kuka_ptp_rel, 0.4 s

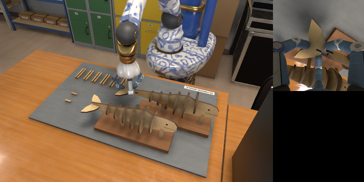R joints 7 28 17 98 -9 55 -88, 530 49 112, 0 1 -100, -18 98 1, 35, tips 0 -29 133, 21 12 133, -21 12 133. Torso joints 407. Base. Camera 1045 424 686, -62 -41 -67, -55 84 -1

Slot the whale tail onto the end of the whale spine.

PTP_REL {A1 -0.10, A2 0.30, A3 -0.09, A4 0.02, A5 -0.16, A6 -0.17, A7 0.11}
GRIP(20.4)
